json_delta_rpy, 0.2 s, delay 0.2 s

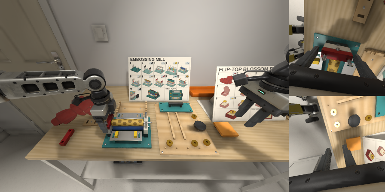R 332 -329 192, 0 0 -100, 100 -1 0, 31. L 411 162 84, 0 0 -100, 100 -1 0, 94. Base. Head 0 37. Camera 127 0 441, 80 0 -61, 0 -100 0

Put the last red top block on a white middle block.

{"left": {"position": {"x": -6.4, "y": 36.2, "z": -0.5}}}
